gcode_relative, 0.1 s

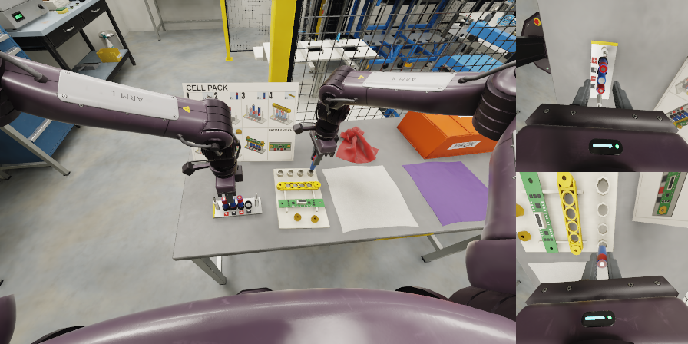R 562 -259 98, 0 0 -100, 100 1 0, 17. L 446 47 108, 0 0 -100, 100 1 0, 40. Base. Head -6 53. Camera 131 -9 623, 60 -6 -80, -10 -100 0

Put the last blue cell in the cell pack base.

T1 G91 G1 X-3.0 Y3.9 Z10.2 A1.6 B0.4 C0.0 S0.0
T2 G91 G1 X0.4 Y0.0 Z7.9 A-1.5 B0.1 C0.0 S40.3
